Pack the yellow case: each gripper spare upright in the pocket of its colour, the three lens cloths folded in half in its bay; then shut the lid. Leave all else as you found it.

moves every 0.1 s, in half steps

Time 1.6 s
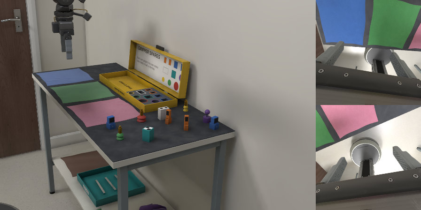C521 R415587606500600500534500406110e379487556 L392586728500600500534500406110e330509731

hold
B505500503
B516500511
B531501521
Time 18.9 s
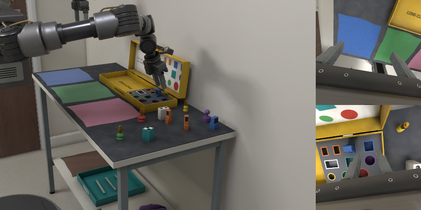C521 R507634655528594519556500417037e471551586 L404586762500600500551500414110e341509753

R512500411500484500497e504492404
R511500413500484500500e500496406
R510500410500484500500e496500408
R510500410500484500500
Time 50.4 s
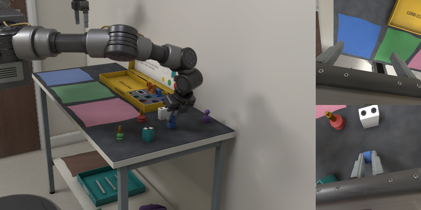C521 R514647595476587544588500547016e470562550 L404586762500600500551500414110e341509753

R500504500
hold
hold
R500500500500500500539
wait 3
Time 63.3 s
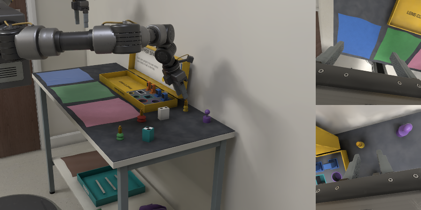C521 R530635628536591520547500412039e473562564 L404586762500600500551500414110e341509754

R572502440500500498500
R576504443e500500502
R573504446
R569500452
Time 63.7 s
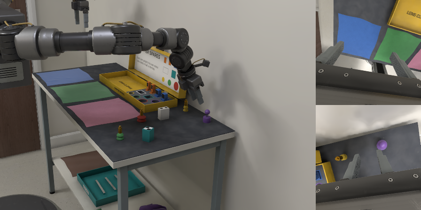C521 R543636618537591520547500412039e473562564 L404586762500600500551500414110e341509754

R552500463
R533500478
R517500489
hold
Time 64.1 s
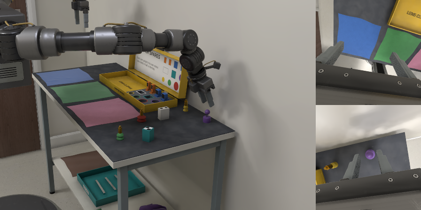C521 R553636611537591520547500412039e473563569 L404586762500600500551500414110e341509754

hold
hold
R500506500
R500514502
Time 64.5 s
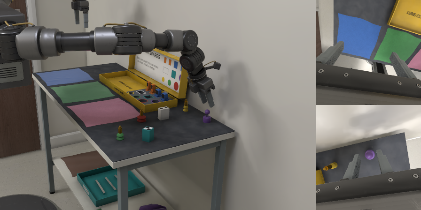C521 R553637611537591520547500412039e473564569 L404586762500600500551500414110e342509754

R500526502
R500536502502502500500
R500538500
R500534500
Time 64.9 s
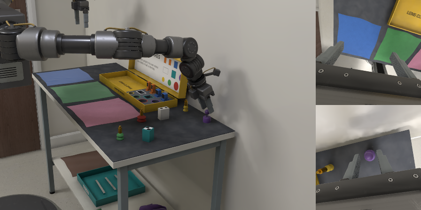C521 R553644611537591520546501411039e473568569 L404586762500600500551500414110e342509754

R500524500
R500516500
R500508500
R500502500
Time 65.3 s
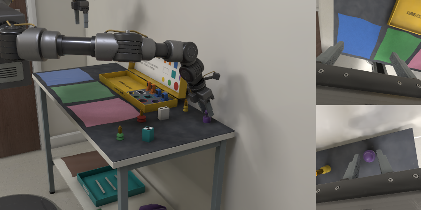C521 R553647611537591520547501411039e473570570 L404586762500600500551500414110e341509754

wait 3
R500498500500500500495
hold
R500500500
R500500500500500500495
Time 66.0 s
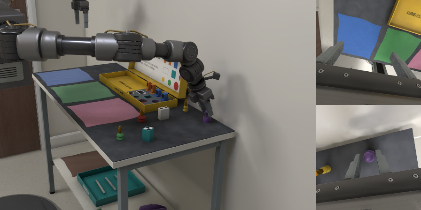C521 R553647611537591520546501411034e473570570 L404586762500600500551500414110e341509754

hold
R500500500500500500495
hold
R498500500500500500495
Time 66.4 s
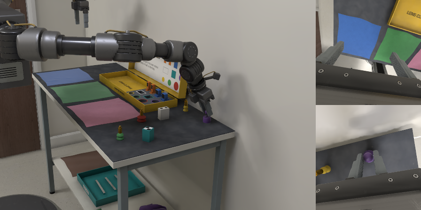C521 R553647611537591520546501411024e473570570 L404586762500600500551500414110e341509754

hold
R500500500500500500495
hold
hold
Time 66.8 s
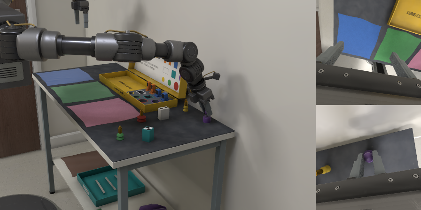C521 R553647611537591520546501411020e473570570 L404586762500600500551500414110e342509754

hold
hold
R500490500
R500478500
R500458500
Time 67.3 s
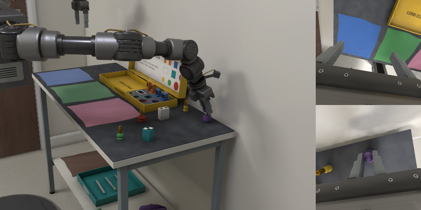C521 R553644611537590520547501411020e473569569 L404586762500600500551500414110e341509754

R498444500
R490440505
R479446515e497458488
R462462530e497466484
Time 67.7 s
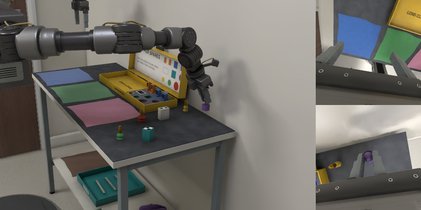C521 R550633613538590520546501411020e473562567 L404586762500600500551500414110e342509754

R445478543
R431490552
R424496557
R422500559
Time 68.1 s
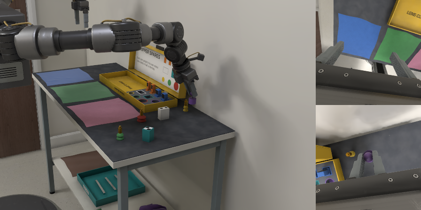C521 R536631624538590520546500411020e472560563 L404586762500600500551500414110e342509754

R424500559
R424500559
R422498561498498500500e502492528
R422498559e502490534
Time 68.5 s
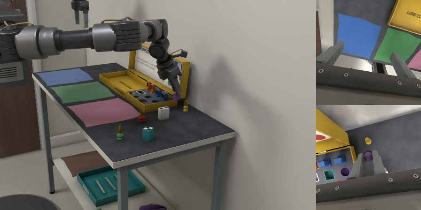C521 R523631635538590520547500412020e473559566 L404586762500600500551500414110e342509754

R422498559e502492538
R424500557e501496542
R426502556500500502500e499492544
R437508550
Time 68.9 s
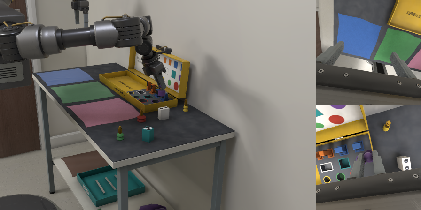C521 R506631648538591520547500412020e473558574 L404586762500600500551500414110e341509753

R451518539
R472528526
R491534513
R500528506
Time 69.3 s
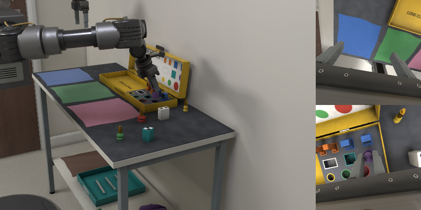C521 R501637653537591519547500412020e473560580 L404586762500600500551500414110e341509753

R500520504
R500510502
hold
hold
hold
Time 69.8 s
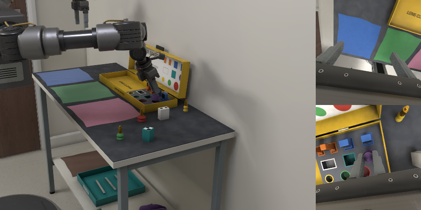C521 R501639653537591520547500412020e473562581 L404586762500600500551500414110e341509753

R500502498
R500504500
R500510500
R500514500
